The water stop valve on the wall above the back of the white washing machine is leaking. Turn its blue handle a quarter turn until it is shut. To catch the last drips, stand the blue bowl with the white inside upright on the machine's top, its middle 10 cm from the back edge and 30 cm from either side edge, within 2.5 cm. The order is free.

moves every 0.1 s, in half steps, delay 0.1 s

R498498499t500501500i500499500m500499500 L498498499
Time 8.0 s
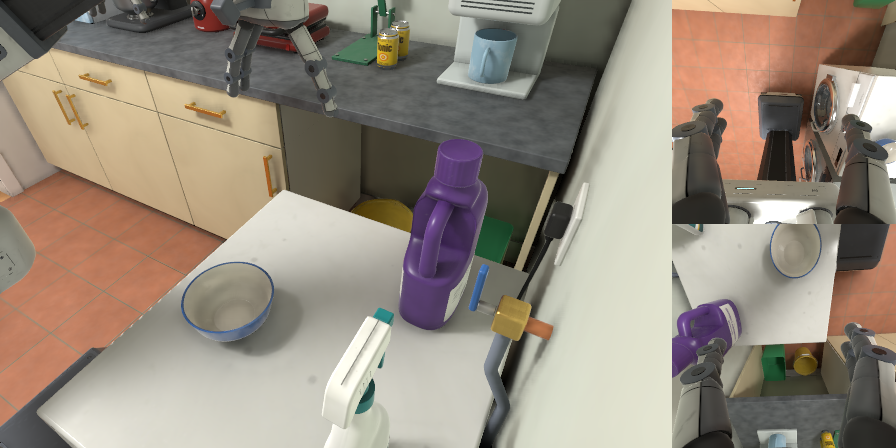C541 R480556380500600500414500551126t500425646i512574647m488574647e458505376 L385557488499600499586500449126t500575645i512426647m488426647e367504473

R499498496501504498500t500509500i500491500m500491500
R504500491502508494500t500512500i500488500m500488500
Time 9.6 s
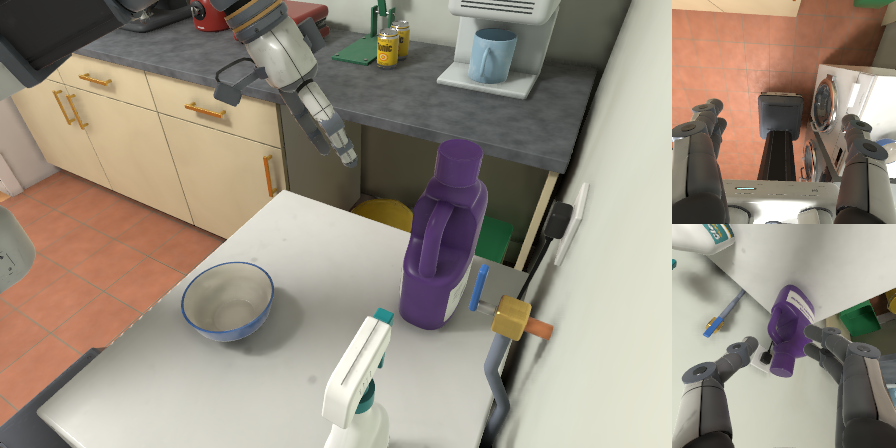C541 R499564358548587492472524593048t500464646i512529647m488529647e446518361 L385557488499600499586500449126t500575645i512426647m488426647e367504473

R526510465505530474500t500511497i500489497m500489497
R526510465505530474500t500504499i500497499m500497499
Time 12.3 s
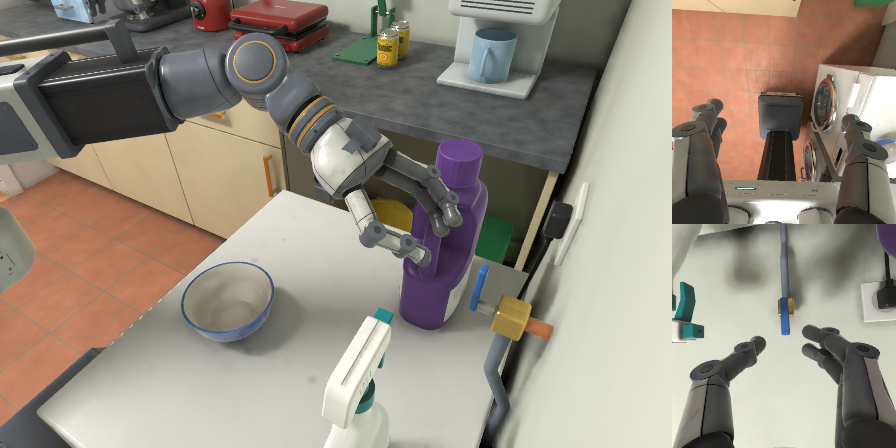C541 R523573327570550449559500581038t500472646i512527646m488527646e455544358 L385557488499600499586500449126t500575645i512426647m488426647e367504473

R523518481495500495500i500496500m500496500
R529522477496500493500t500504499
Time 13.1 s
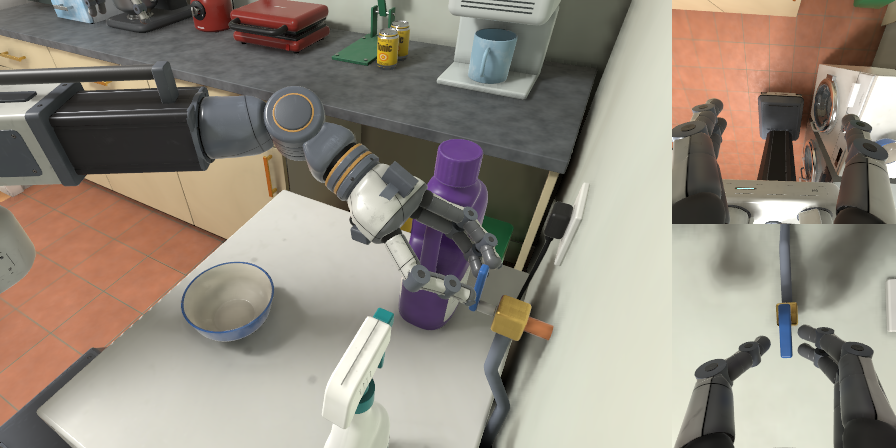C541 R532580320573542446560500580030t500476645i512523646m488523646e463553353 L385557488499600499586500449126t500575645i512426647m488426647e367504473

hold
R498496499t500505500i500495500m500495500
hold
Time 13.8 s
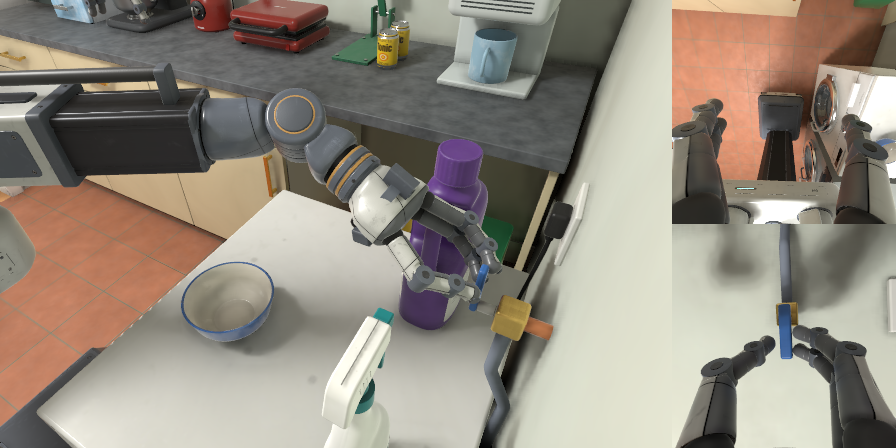C541 R532580320573542446560500580017t500483645i512517647m488517647e463554353 L385557488499600499586500449126t500575645i512426647m488426647e367504473

Rt500505500i500495500m500500499
Rt500505500i500501500m500501500
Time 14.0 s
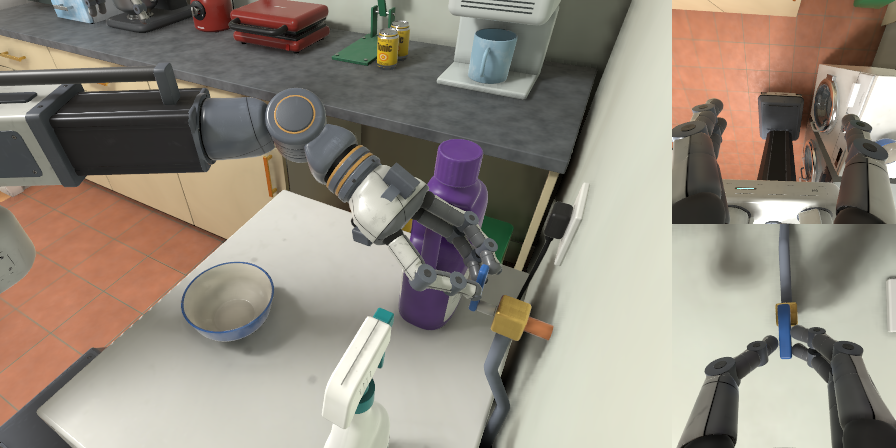C541 R532580320573542446559500580013t500486645i512515647m488516647e463554353 L385557488499600499586500449126t500575645i512426647m488426647e367504473

Rt500501499i500498499m500498499
Rt500503498i500495498m500494499
Rt500506497i500492497m500491497
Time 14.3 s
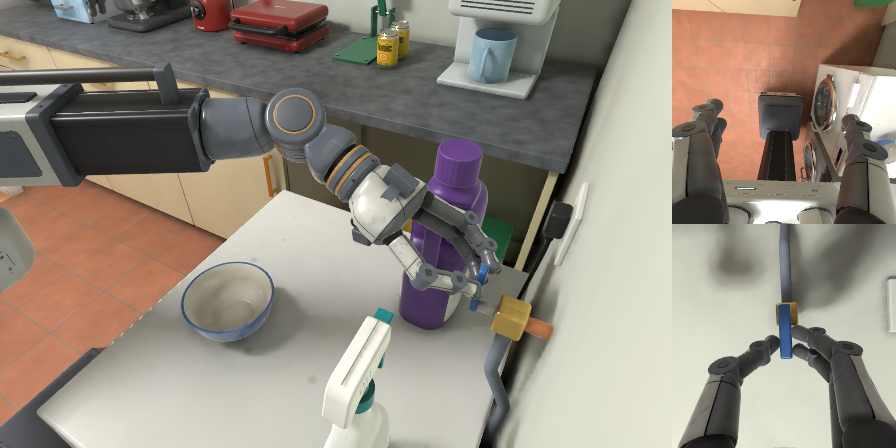C541 R532580320573542446559500580011t500487645i512515647m488516647e463554353 L385557488499600499586500449126t500575645i512426647m488426647e367504473

Rt500507497i500491497m500491497
R495496497505502497500i500493497
R493496494513506491500i500493498m500493498
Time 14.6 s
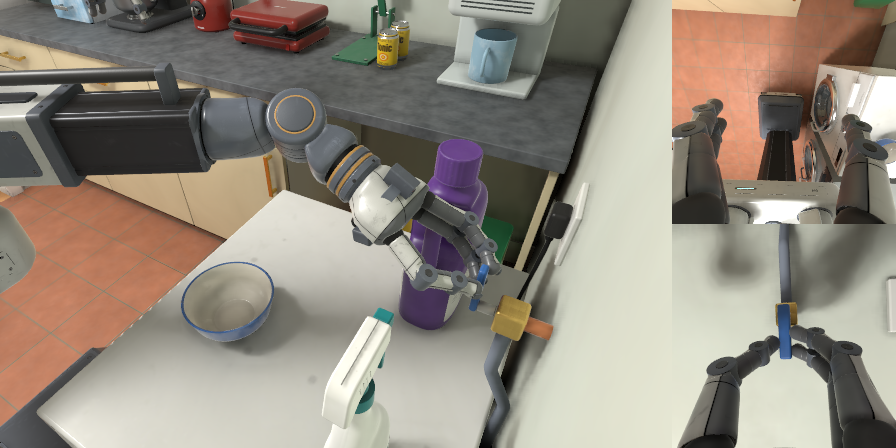C541 R533580320573542446559500580010t500487645i512514646m488515646e463554353 L385557488499600499586500449126t500575645i512426647m488426647e367504473

R492496490521512485500
R491498487526516480500
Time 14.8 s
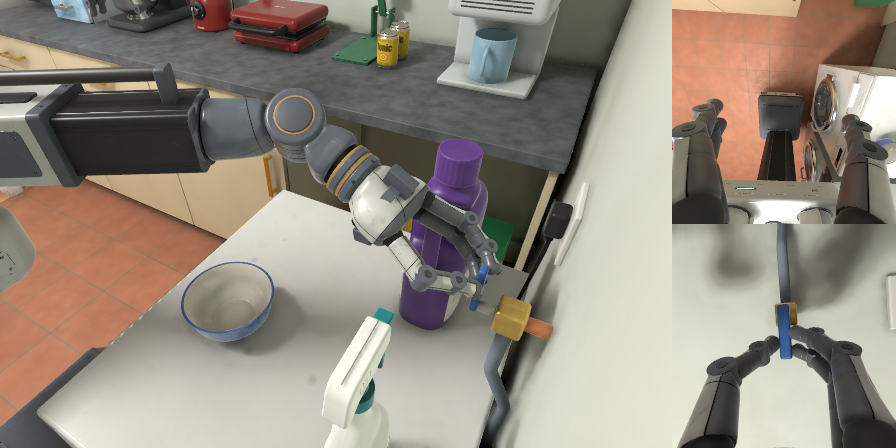C541 R532580320573542447561493579010t500487645i512514646m488515647e462554353 L385557488499600499586500449126t500575645i512426647m488426647e367504473

R489498487530518479500
R489500485530518479500
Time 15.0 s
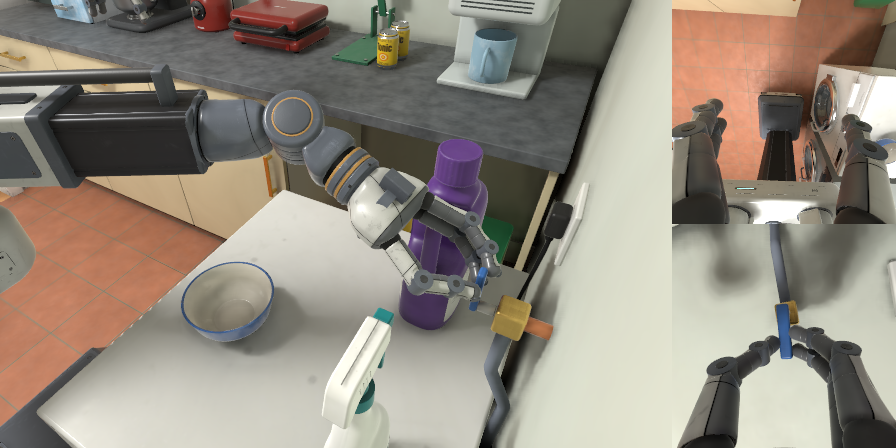C541 R532580319573542446564484575010t500487645i512513646m488515647e462554352 L385557488499600499586500449126t500575645i512426647m488426647e367504473

R489500485531518477500
R489502487531518477500
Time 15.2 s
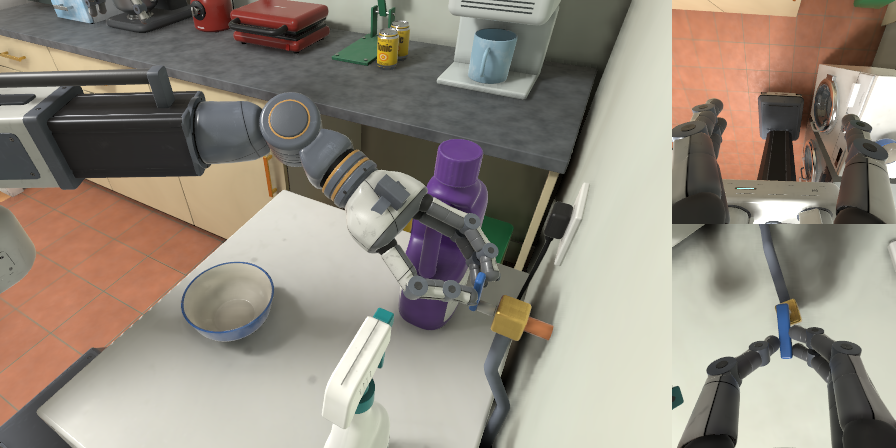C541 R531580318573542447567469567010t500487645i512513646m488516647e461554351 L385557488499600499586500449126t500575645i512426647m488426647e367504473

R489502487533518478500
R489504487532518479500
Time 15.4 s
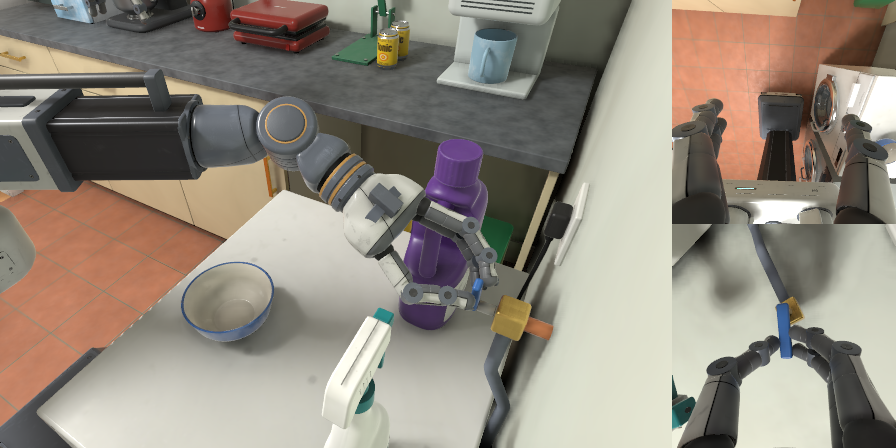C541 R530581317573542447568456559010t500487645i512513646m488516647e460555350 L385557488499600499586500449126t500575645i512426647m488426647e367504473

R489504487530520479500i500495498m500491496
R491506487531520477500
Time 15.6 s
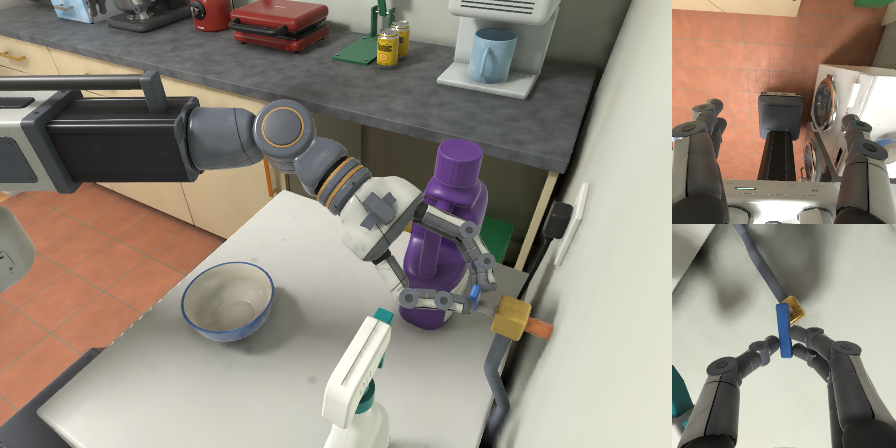C541 R530581316573543447568447552010t500487645i512513646m488516647e460555350 L385557488499600499586500449126t500575645i512426647m488426647e367504473

R491506487531518477500
R491508487531518477500
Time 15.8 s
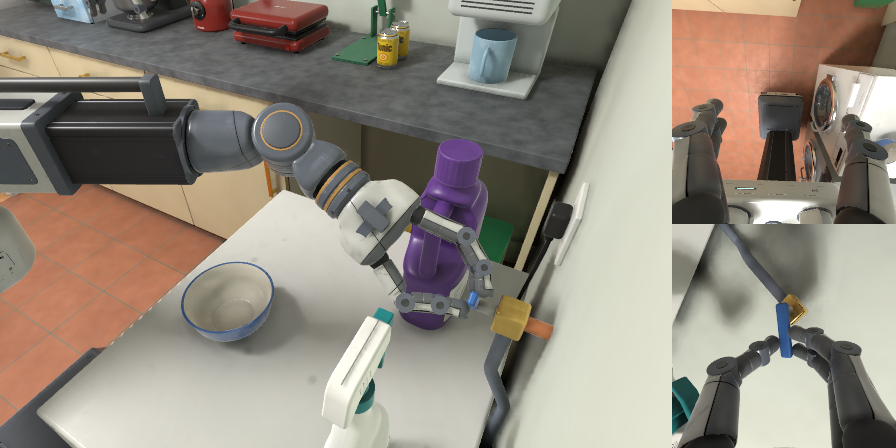C541 R529582315573542447565435538010t500487645i512513646m488516647e459556349 L385557488499600499586500449126t500575645i512426647m488426647e367504473

R490508489530518479500
R492508490530520479500
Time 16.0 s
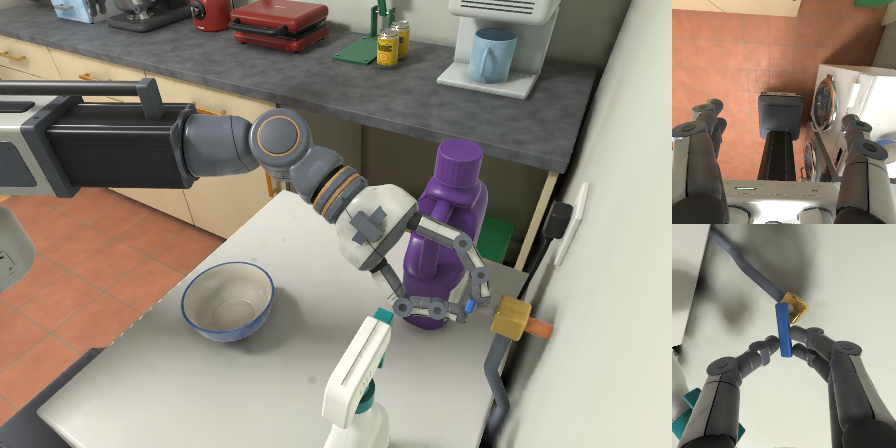C541 R529583315573542447562426527010t500487645i512513645m488516647e459557348 L385557488499600499586500449126t500575645i512426647m488426647e367504473

R492510492533520478500
R494510492533518478500t500504499i500497500m500492498
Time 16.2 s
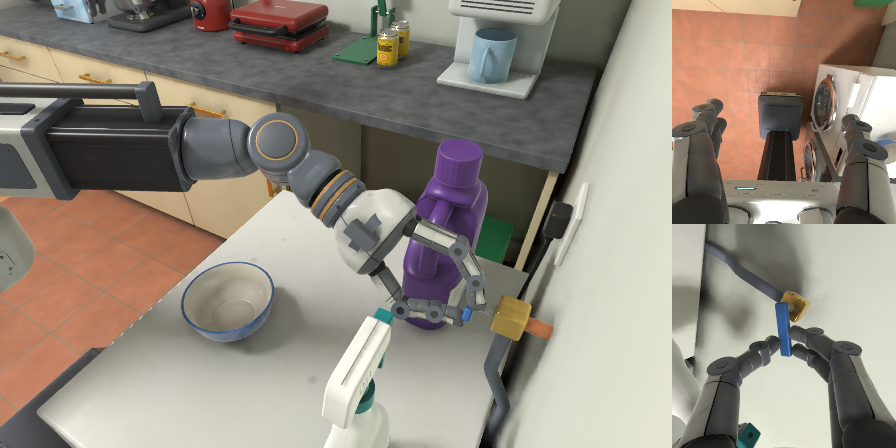C541 R528584314573542446557420515009t500488644i512512645m488515646e458557348 L385557488499600499586500449126t500575645i512426647m488426647e367504473

R494510492531518477500t500502499i500498500m500494498
R496512493530518479500t500501500m500496500
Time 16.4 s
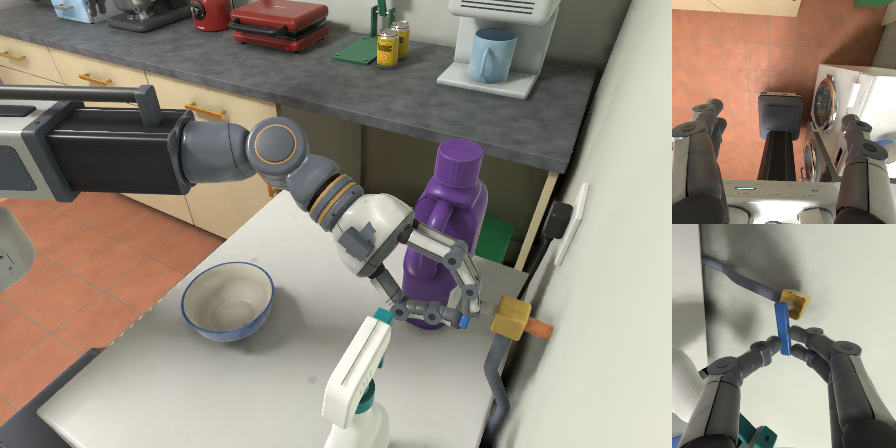C541 R528585314573542447553415505006t500490644i512512646m488514646e458558348 L385557488499600499586500449126t500575645i512426647m488426647e367504473

R497514495530518479500
R497514495531518477500m500496499
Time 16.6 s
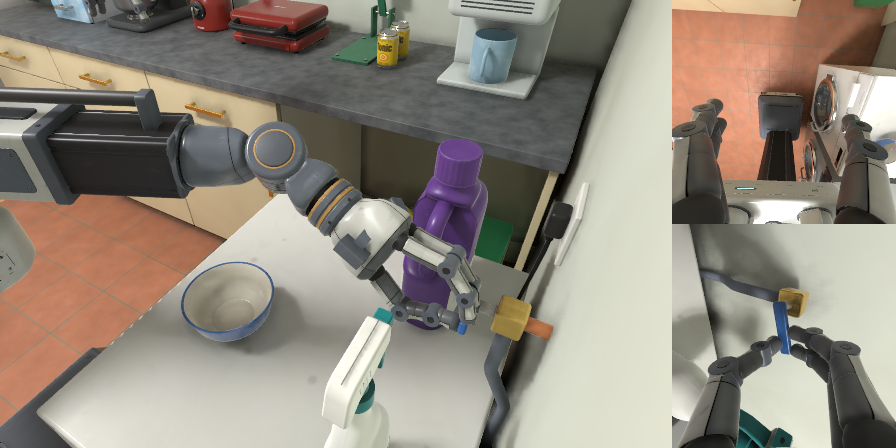C541 R527586313573542446546411493006t500490644i512512646m488514646e458559347 L385557488499600499586500449126t500575645i512426647m488426647e367504473

R499512498525516482500i500498499
R499512498517510490500
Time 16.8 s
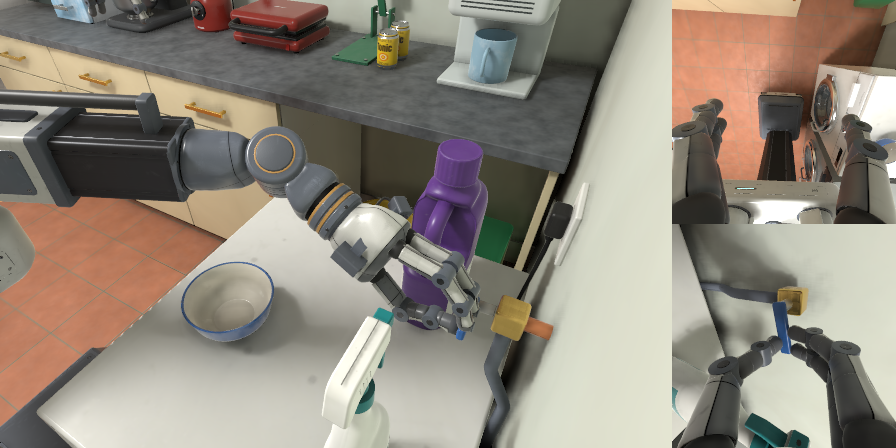C541 R527587313573542446538409481006t500490644i512512646m488515647e458560347 L385557488499600499586500449126t500575645i512426647m488426647e367504473

R501512498509504496500
R500512500
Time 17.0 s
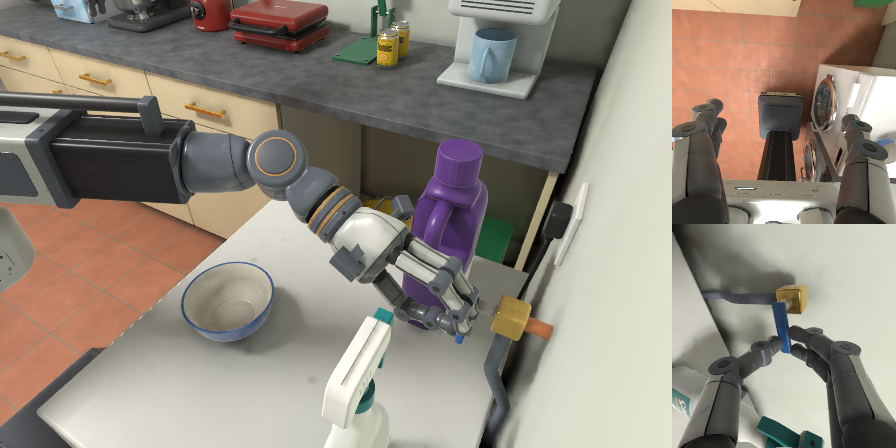C541 R527588313573542446533409474006t500490644i512512646m488514647e458561347 L385557488499600499586500449126t500575645i512426647m488426647e367504473

R500510500
hold
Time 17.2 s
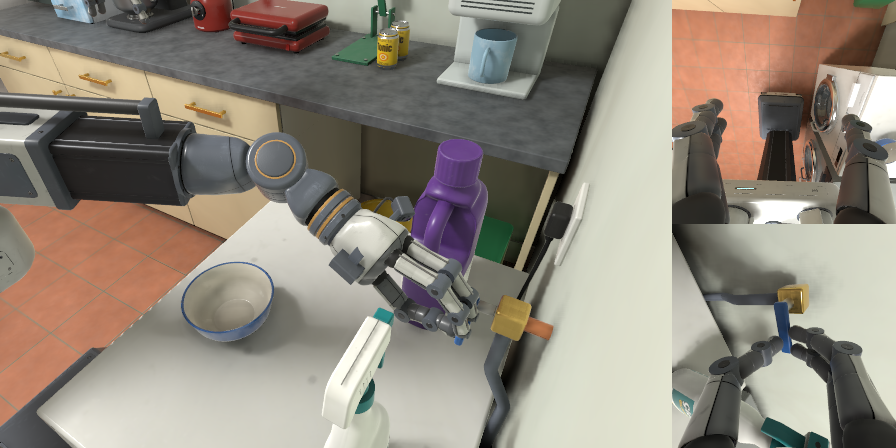C541 R527589313573542446532409472006t500491644i512513646m488515647e458561347 L385557488499600499586500449126t500575645i512426647m488426647e367504473

hold
Rt500499500
Rt500486504i500508503m500508502
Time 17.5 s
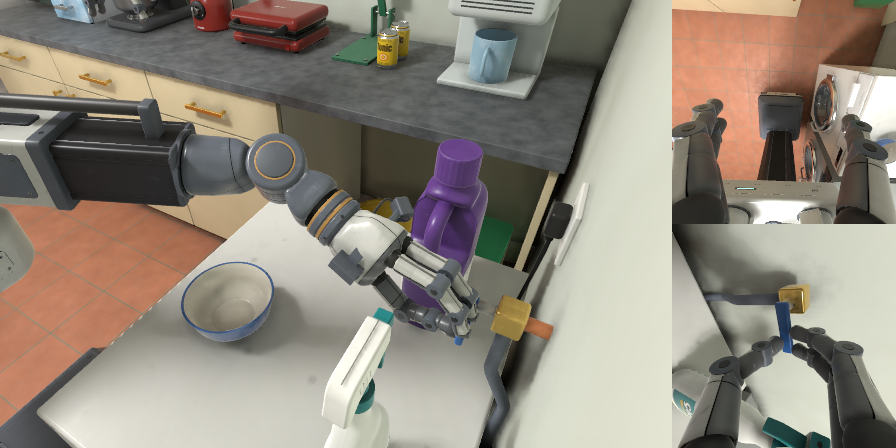C541 R527589313573542446532409472007t500491644i512514646m488516647e458561347 L385557488499600499586500449126t500575645i512426647m488426647e367504473

Rt500457506i500540504m500531504
R502506499500500500500t500430496i500562497m500564495
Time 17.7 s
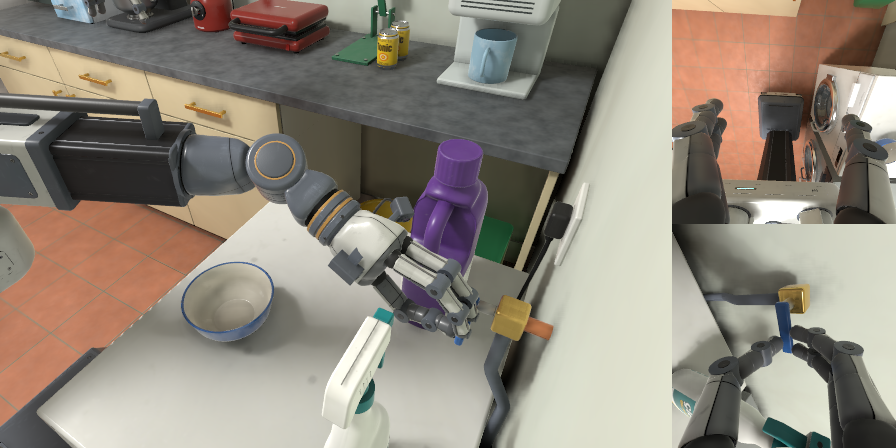C541 R527590313573542446532409472019t500484646i512519648m488520648e458562347 L385557488499600499586500449126t500575645i512426647m488426647e367505473

Rt500425480i500574481m500568486
Rt500450480m500550483
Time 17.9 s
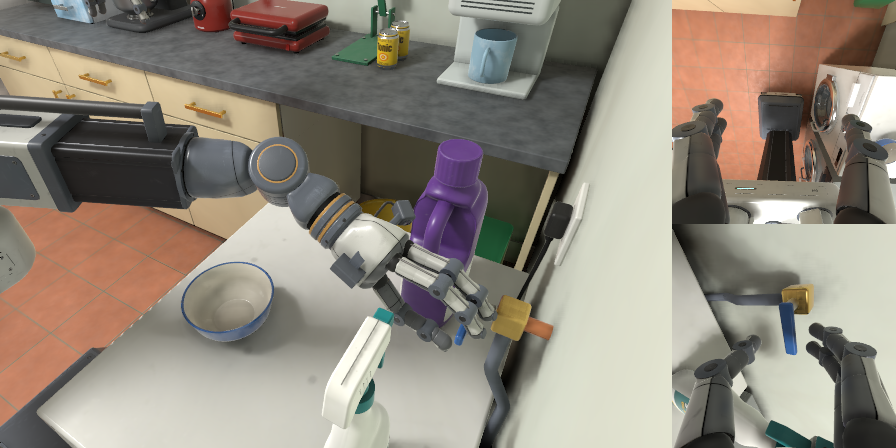C541 R528590313573542446532409472077t500452650i512548651m488545651e458562347 L385557488499600499586500449126t500575645i512426647m488426647e367504473

Rt500473483m500525487
Rt500489491i500512491m500516488
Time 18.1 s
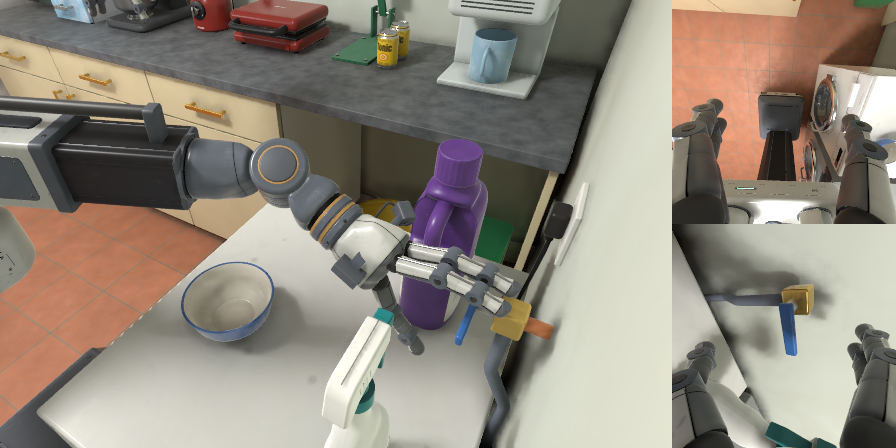C541 R528590313573542446532409472126t500406633i512594635m488590638e458562347 L385557488499600499586500449126t500575645i512426647m488426647e367504473

hold
hold
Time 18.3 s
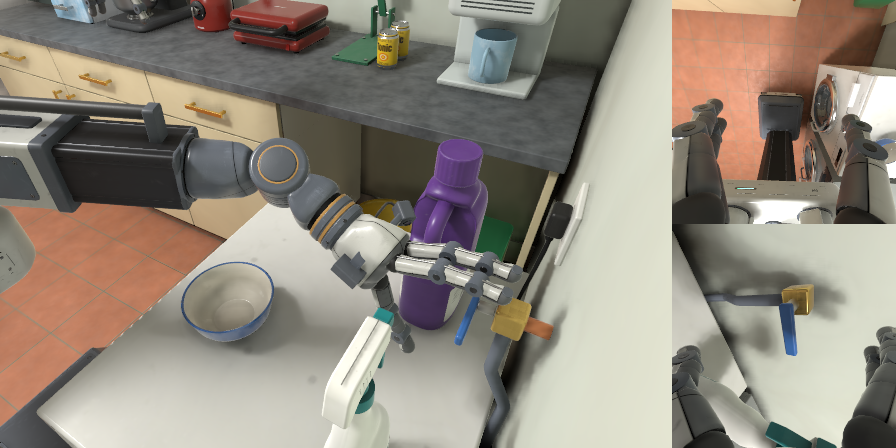C541 R528590313573542446532409472126t500401629i512600630m488598632e458562347 L385557488499600499586500449126t500575645i512426647m488426647e367504473

R483502510502500507500t500501500i500497502m500497502
R466506520505500514500t500504504i500496503
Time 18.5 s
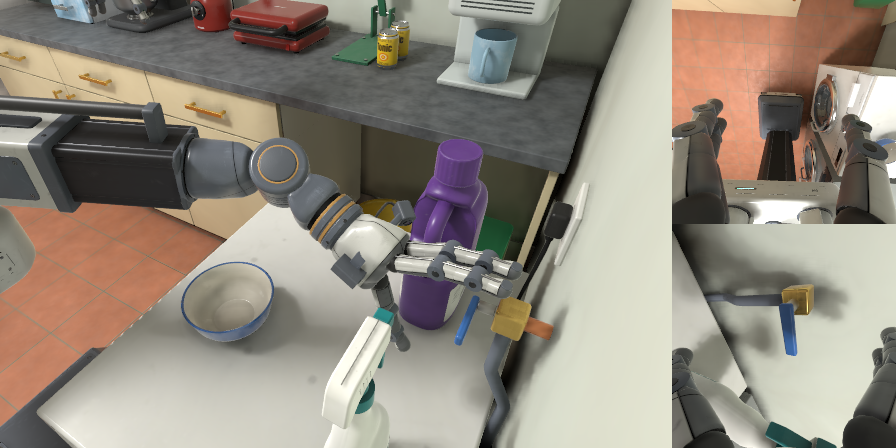C541 R527591313573543446532410472126t500399626i512600630m488599631e458562348 L385557488499600499586500449126t500575645i512426647m488426647e367504473

R448512532507498520500t500502502i500499501m500499500
R434518539508498525500t500504503i500496503m500496503
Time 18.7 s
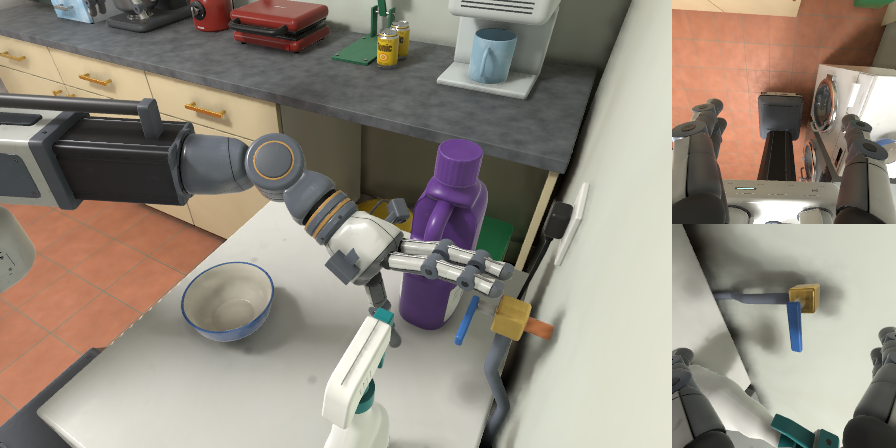C541 R523592316570548448538412470126t500401629i512598632m488597632e454560350 L385557488499600499586500449126t500575645i512426647m488426647e367504473

R422520546508496531500t500502502i500498501m500499501
R417522551511496536500t500505504m500497502
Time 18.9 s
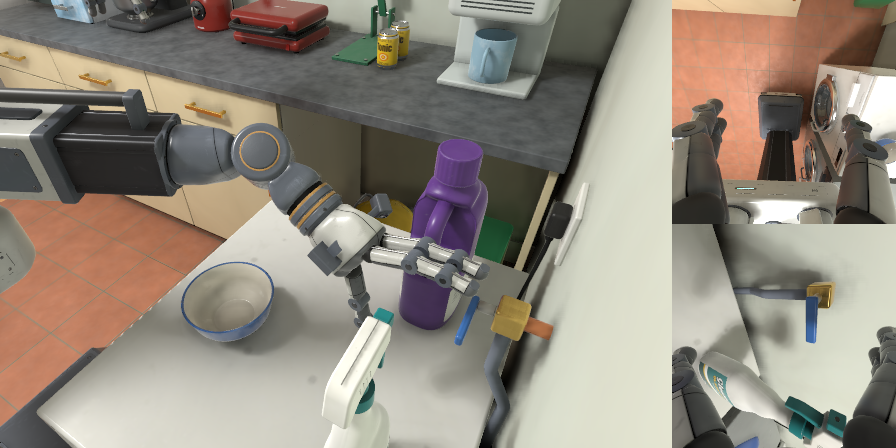C541 R518594319567554449544416469126t500402629i512598632m488596632e452559351 L385557488499600499586500449126t500575645i512426647m488426647e367504473

R414522552513496538500t500509506i500496503m500494504
R417522551513496538500t500500499i500501499m500501499
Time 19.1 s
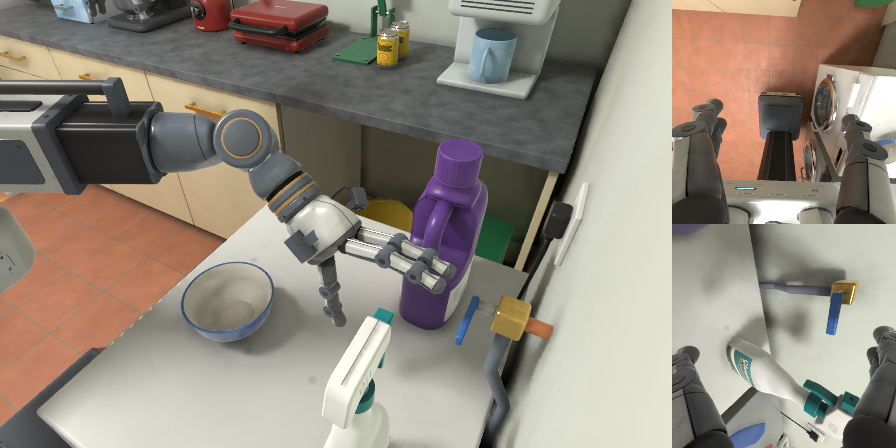C541 R507597326559566453557425466126t500405632i512595633m488595634e445555355 L385557488499600499586500449126t500575645i512426647m488426647e367504473

R417522551511494538500i500501499
R417524549513494538500
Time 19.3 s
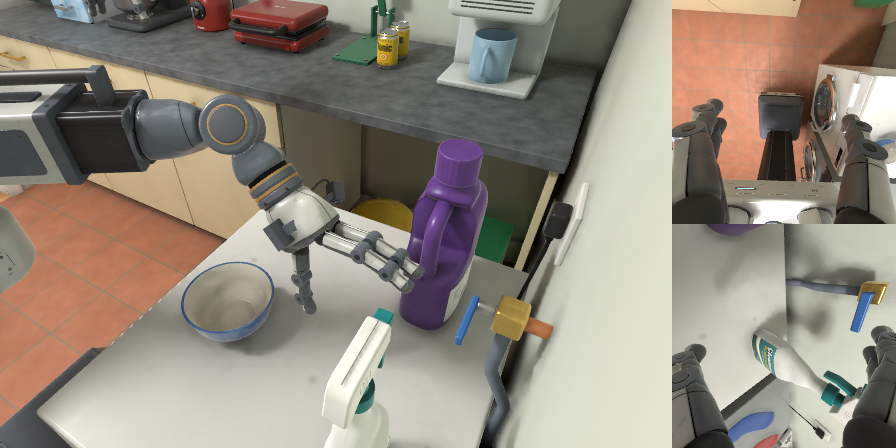C541 R501599330553573456565432465126t500408634i512594634m488592635e444554356 L385557488499600499586500449126t500575645i512426647m488426647e367504473

R417522549513496538500
R418522547513496537500t500499500
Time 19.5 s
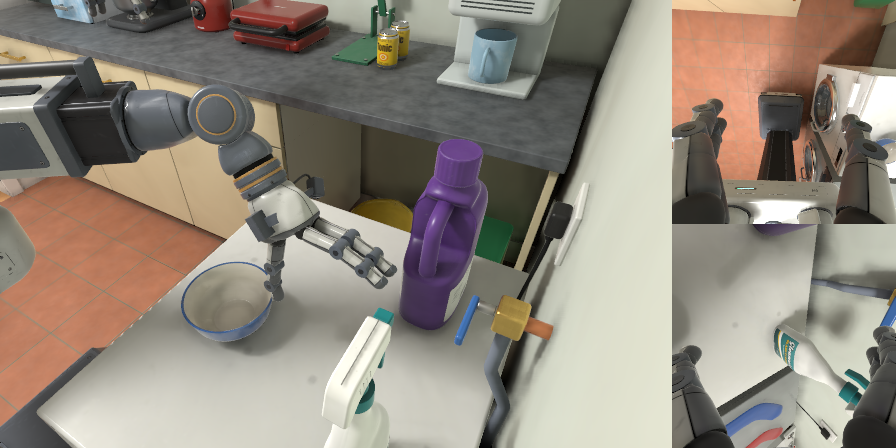C541 R492602336543581461574443464126t500405631i512596633m488595633e441553358 L385557488499600499586500449126t500575645i512426647m488426647e367504473

R417522549513494537500
R418524547513494538500
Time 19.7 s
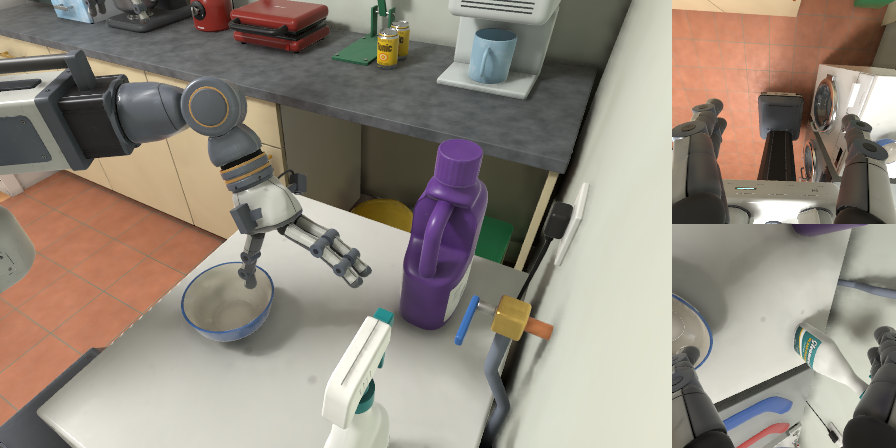C541 R483605341533588465581454463126t500404630i512596633m488596633e438552360 L385557488499600499586500449126t500575645i512426647m488426647e367504473

R419522547513496538500
R420522545513496538500
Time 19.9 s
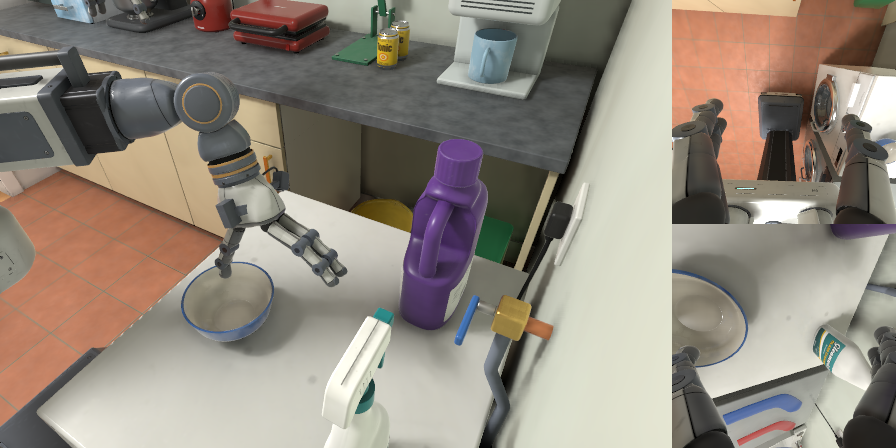C541 R473608347519594471588470463126t500404631i512596633m488596633e436551363 L385557488499600499586500449126t500575645i512426647m488426647e367504473

R427520543511496536500
R435518537510496532500
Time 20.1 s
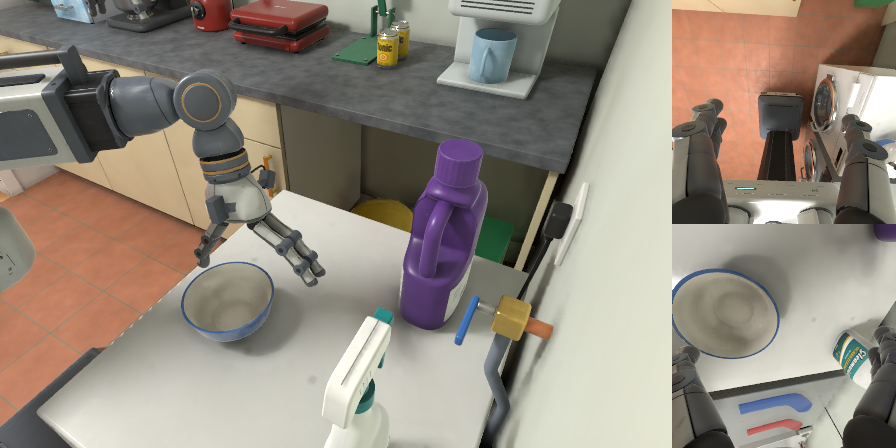C541 R464611352507597475592484464126t500404631i512596633m488596633e435552365 L385557488499600499586500449126t500575645i512426647m488426647e367504473

R451514529509496523500
R466510518506498516500
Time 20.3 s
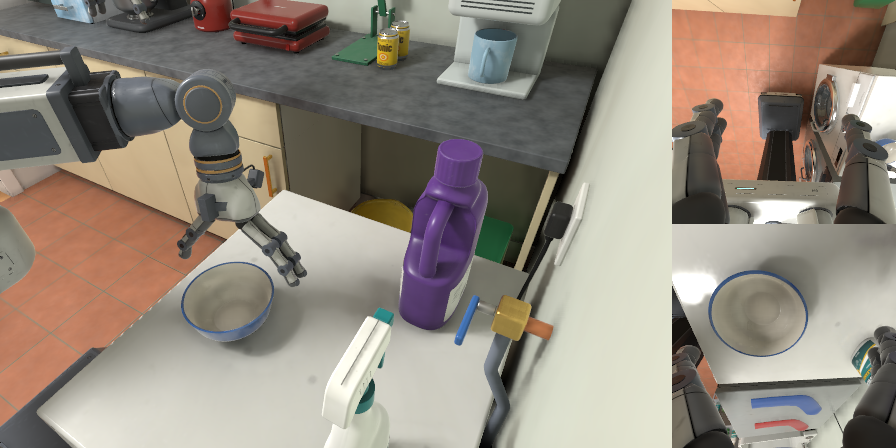C541 R459612355500598478593492464126t500404631i512596633m488596633e435553366 L385557488499600499586500449126t500575645i512426647m488426647e367504473

R481504510
R493500502501500504500
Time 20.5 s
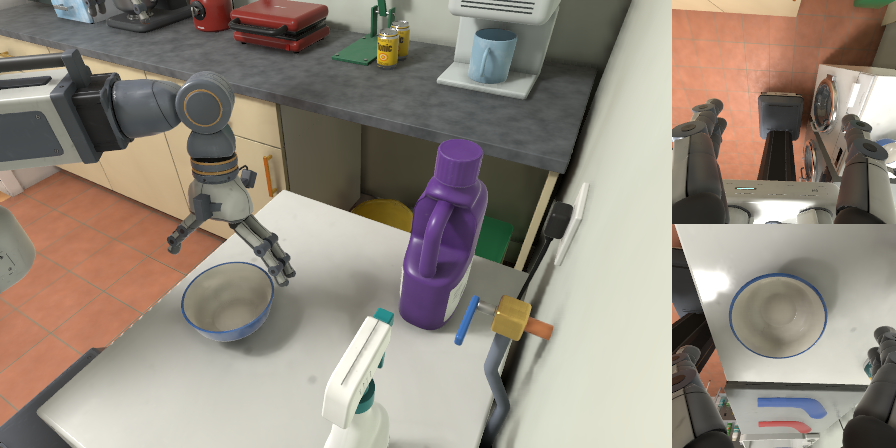C541 R455614358494598480594499465126t500404631i512596633m488596633e434554366 L385557488499600499586500449126t500575645i512426647m488426647e367504473

hold
hold
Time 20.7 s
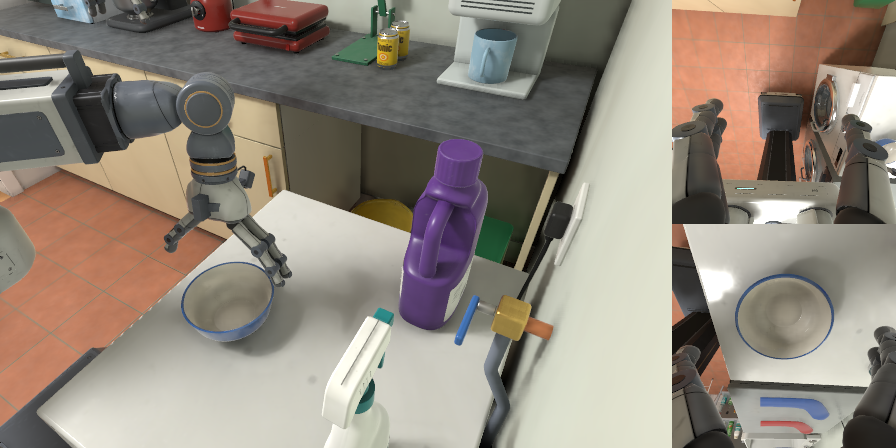C541 R455614358493598480594500465126t500404631i512596633m488596633e434554367 L385557488499600499586500449126t500575645i512426647m488426647e367504473

hold
hold
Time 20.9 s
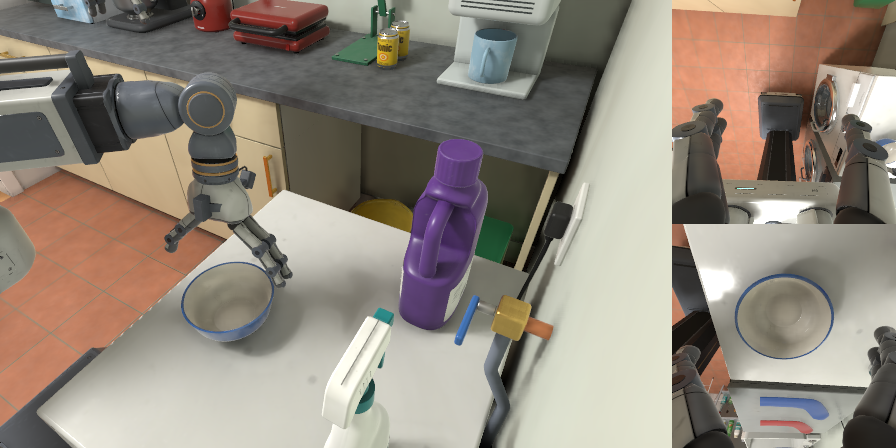C541 R455614358492598480594500465126t500404631i512596633m488596633e435554366 L385557488499600499586500449126t500575645i512426647m488426647e367504473

R499514496t500502501i500499501m500499501
R500532494t500505504i500496503m500496503
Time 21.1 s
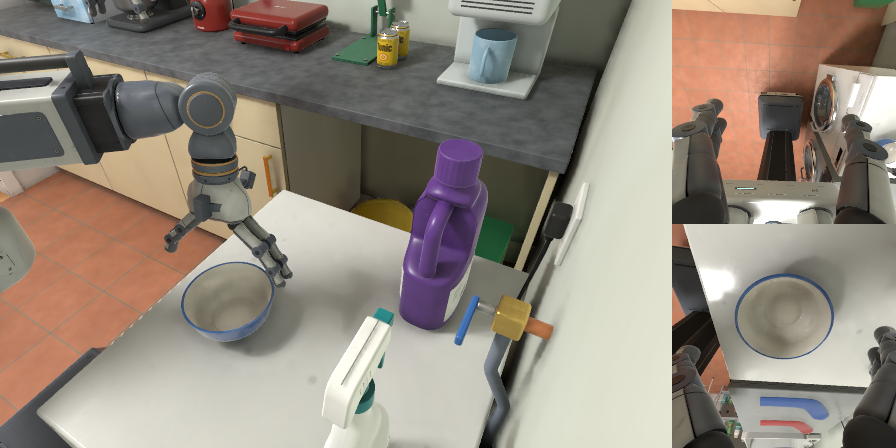C541 R455614358492598480594500465126t500404631i512596633m488596633e435554366 L385557488499600499586500449126t500575645i512426647m488426647e367504473

R501544490i500495503m500495503
R501544490
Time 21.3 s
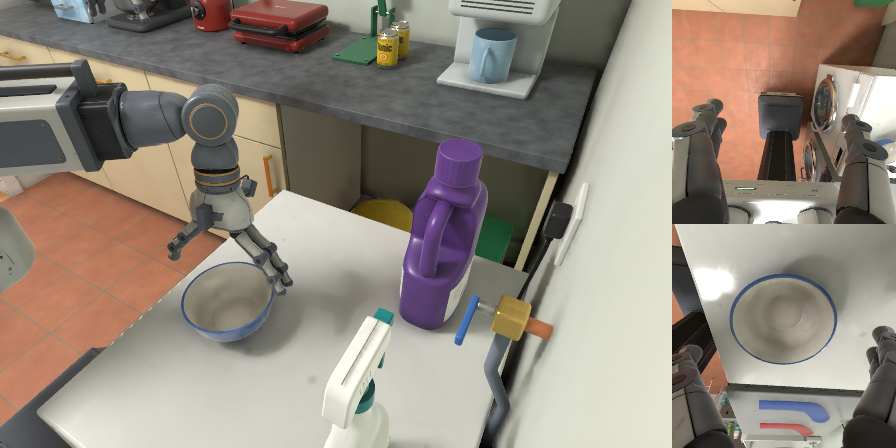C541 R455620357492598480594500465126t500407633i512593635m488593635e435558366 L385557488499600499586500449126t500575645i512426647m488426647e367504473

R498540491i500501499m500501499
R496534493t500509505i500494503m500494503
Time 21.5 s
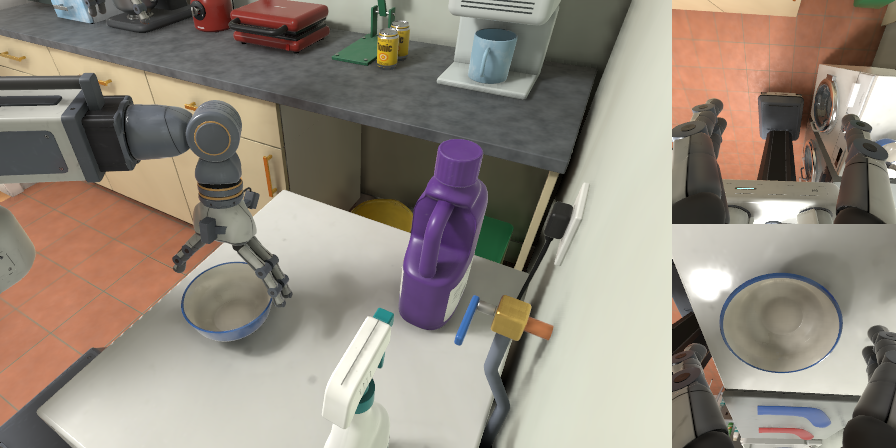C541 R455623356492598480594500465126t500408634i512591636m488591635e435560365 L385557488499600499586500449126t500575645i512426647m488426647e367504473

R495526495t500500501i500499500m500499500
R497518495t500498499
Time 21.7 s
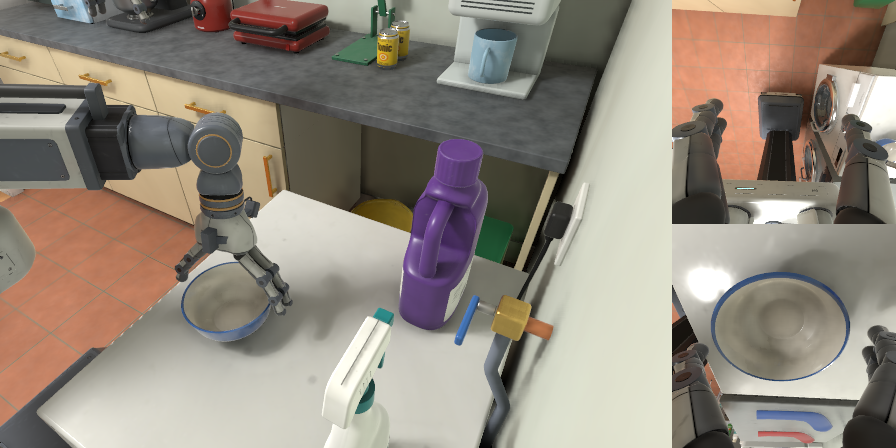C541 R455627356492598480594500465126t500412637i512590636m488590636e435563365 L385557488499600499586500449126t500575645i512426647m488426647e367504473

R499508498m500501499
Ri500501500
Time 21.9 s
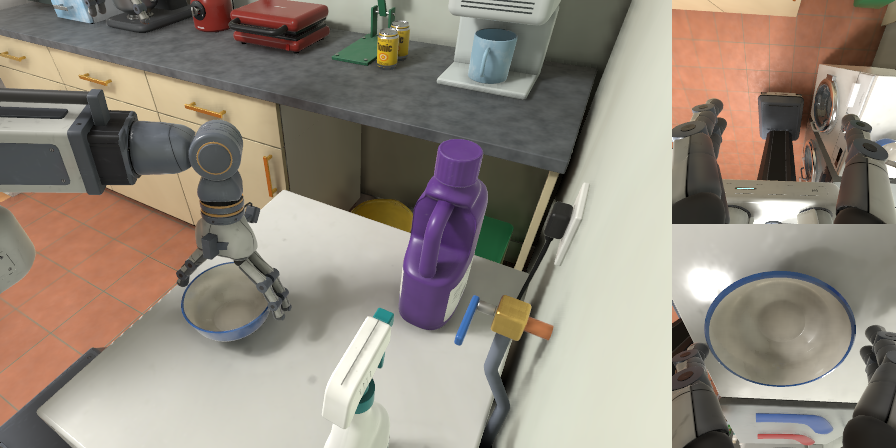C541 R455629355492598480594500465126t500409635i512590636m488590636e435566364 L385557488499600499586500449126t500575645i512426647m488426647e367504473

R498498499
Rt500505503i500497502m500498502
Rt500512509i500488508m500490508
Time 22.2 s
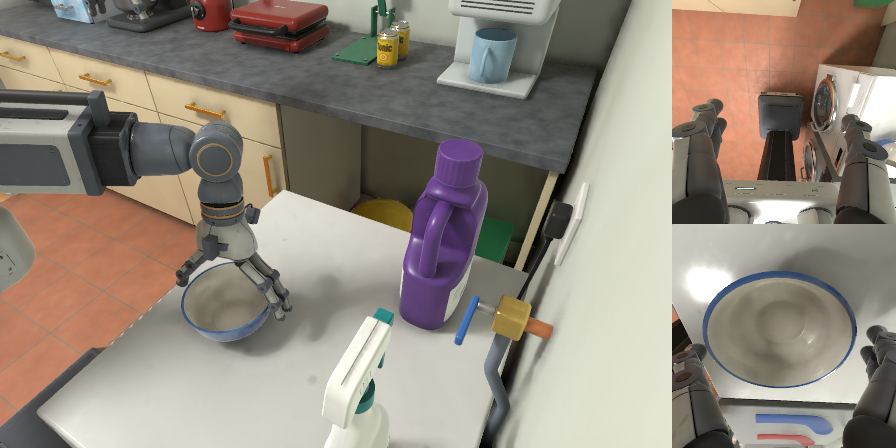C541 R455629355492598480594500465126t500408635i512591636m488590636e435566364 L385557488499600499586500449126t500575645i512426647m488426647e367504473

Rt500512508i500488508
Rt500512507i500489507m500488507
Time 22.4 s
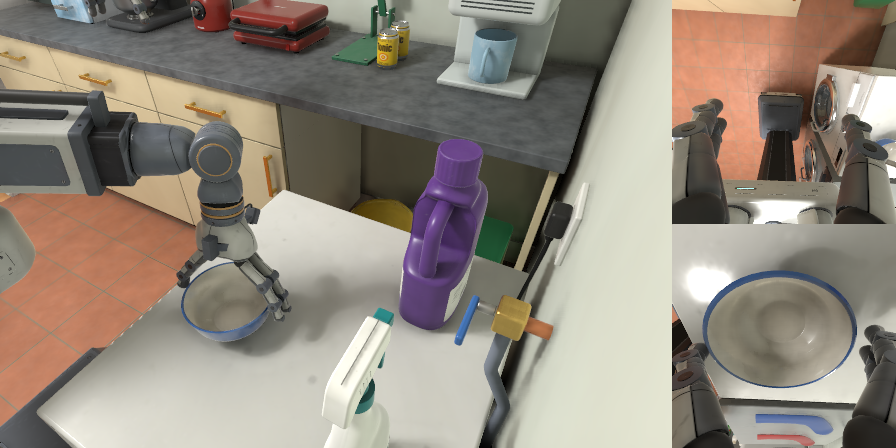C541 R455629355492598480594500465126t500413638i512587638m488588638e435566364 L385557488499600499586500449126t500575645i512426647m488426647e367504473

Rt500501500i500489505m500486505
Ri500499500m500487504
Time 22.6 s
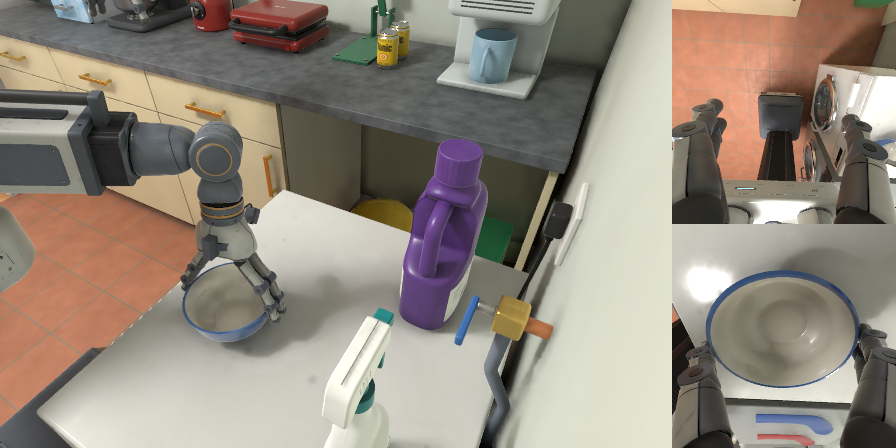C541 R455629355492598480594500465126t500420643i512579643m488579644e435566364 L385557488499600499586500449126t500575645i512426647m488426647e367504473

Rt500503502i500498501m500499501
Rt500517507i500494503m500497502
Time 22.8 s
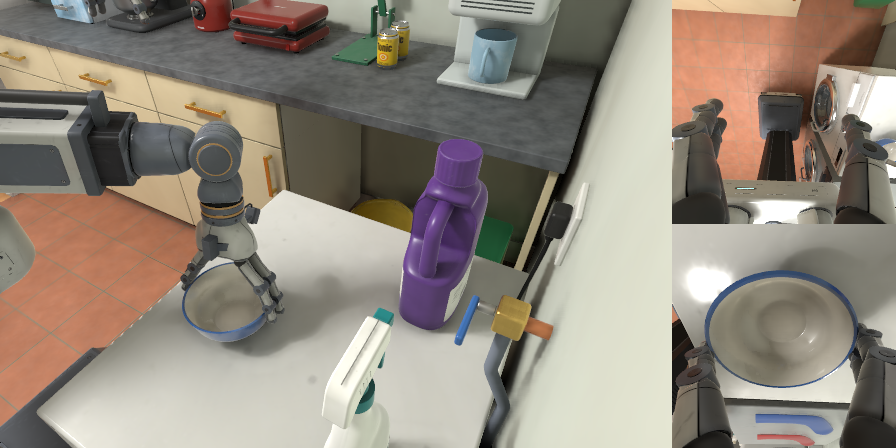C541 R455629355493598480594500465126t500417641i512577644m488574645e435566364 L385557488499600499586500449126t500575645i512426647m488426647e367504473

Rt500527509i500483505m500489504
Rt500527508i500481506m500484505
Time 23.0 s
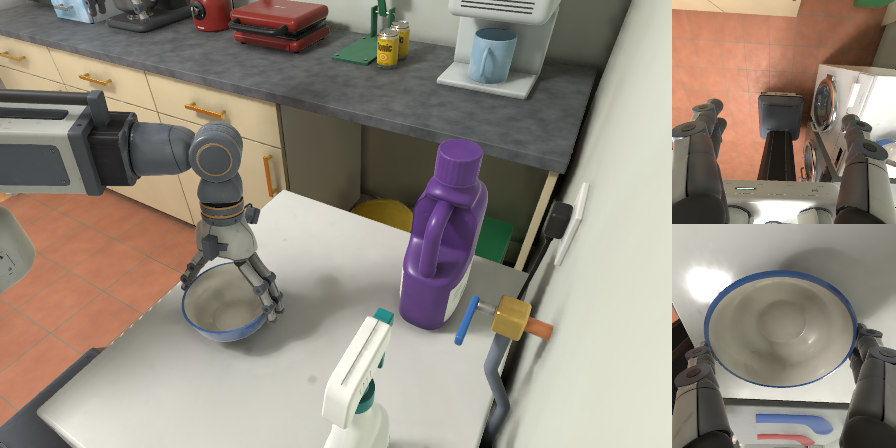C541 R455629355492598480594500465126t500419642i512577644m488577644e435565364 L385557488499600499586500449126t500575645i512426647m488426647e367504473

R500498500t500527508i500478507m500480507
R500486500
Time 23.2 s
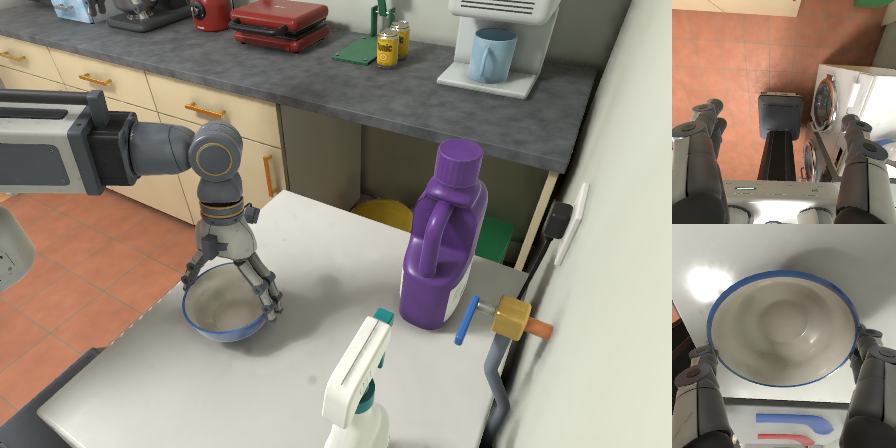C541 R454629355492598481594501465126t500422643i512576644m488577644e435565364 L385557488499600499586500449126t500575645i512426647m488426647e367504473

R498472499
R498462499m500481506
